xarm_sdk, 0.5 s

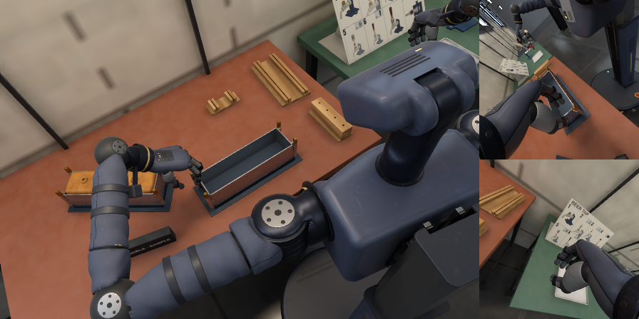R 445 -401 212, 0 0 -100, 100 0 0, 21, tips 15 29 124, 21 65 125, 4 65 125, -13 65 122, -27 67 109. L 332 370 180, -3 -7 -100, 0 100 -7, 25, tips 15 -27 125, 24 -67 125, 6 -67 125, -10 -40 66, -22 -39 60. Base. Camera -178 318 946, 55 -10 -83, -37 -92 -13
right.set_servo_cartesian([444.8, -400.6, 211.9, -179.9, -0.2, 89.9])
right.set_gripper_position(185)
right.move_thumb(15.1, 29.2, 124.0)
right.move_index(21.1, 65.2, 125.0)
right.move_middle(4.2, 64.9, 124.8)
right.move_ring(-13.0, 64.8, 121.6)
right.move_little(-27.5, 67.3, 109.4)
left.set_servo_cartesian([332.0, 370.4, 179.6, -176.0, -1.4, 179.8])
left.set_gripper_position(221)
left.move_thumb(15.0, -26.8, 124.6)
left.move_index(23.9, -66.9, 125.5)
left.move_middle(6.2, -66.6, 125.4)
left.move_ring(-10.0, -40.1, 65.7)
left.move_little(-21.6, -38.7, 59.5)
base.move(0.0, 0.0, 0.0)

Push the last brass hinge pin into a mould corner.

right.set_servo_cartesian([445.1, -400.0, 212.1, -179.9, -0.1, 89.9])
right.set_gripper_position(187)
right.move_thumb(15.1, 29.0, 124.0)
right.move_index(21.2, 65.3, 125.0)
right.move_ring(-13.0, 64.5, 121.2)
right.move_little(-27.5, 66.7, 109.2)
left.set_servo_cartesian([354.7, 474.8, 198.3, -176.0, -1.7, 179.8])
left.set_gripper_position(218)
left.move_thumb(15.1, -26.9, 124.6)
left.move_middle(6.1, -66.6, 125.5)
left.move_ring(-10.0, -40.2, 65.2)
left.move_little(-21.3, -38.7, 59.5)
